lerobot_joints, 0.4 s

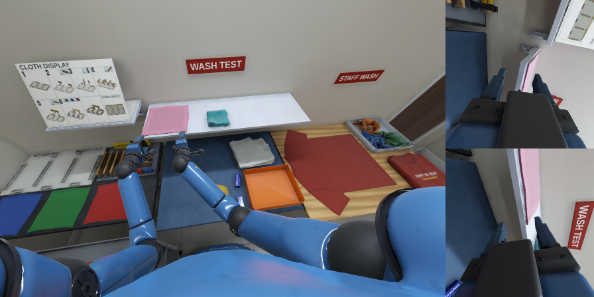R joints -43 25 80 -48 -50 -41, 659 146 1162, 94 9 -34, 34 3 94, 62. L joints 20 7 106 23 -46 68, 652 357 1161, 94 4 -34, 34 2 94, 60. Torso joints 842. Base. Head -6 52. Camera 105 -8 1761, 61 -7 -79, -11 -99 0
{"right_j1.pos": -42.7, "right_j2.pos": 25.0, "right_j3.pos": 79.7, "right_j4.pos": -47.6, "right_j5.pos": -50.4, "right_j6.pos": -40.5, "right_grip.pos": 66, "left_j1.pos": 19.9, "left_j2.pos": 6.6, "left_j3.pos": 105.9, "left_j4.pos": 22.8, "left_j5.pos": -45.6, "left_j6.pos": 67.7, "left_grip.pos": 64, "t1.pos": 842.1, "forward.pos": 0.0, "left.pos": 0.0, "turn_left.pos": 0.0, "pan.pos": -6.1, "tilt.pos": 51.9}

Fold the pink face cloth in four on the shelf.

{"right_j1.pos": -42.0, "right_j2.pos": 26.2, "right_j3.pos": 77.4, "right_j4.pos": -47.7, "right_j5.pos": -49.1, "right_j6.pos": -40.1, "right_grip.pos": 66, "left_j1.pos": 19.3, "left_j2.pos": 8.0, "left_j3.pos": 103.7, "left_j4.pos": 22.3, "left_j5.pos": -44.7, "left_j6.pos": 68.1, "left_grip.pos": 64, "t1.pos": 842.1, "forward.pos": 0.0, "left.pos": 0.2, "turn_left.pos": 0.0, "pan.pos": -6.0, "tilt.pos": 52.0}
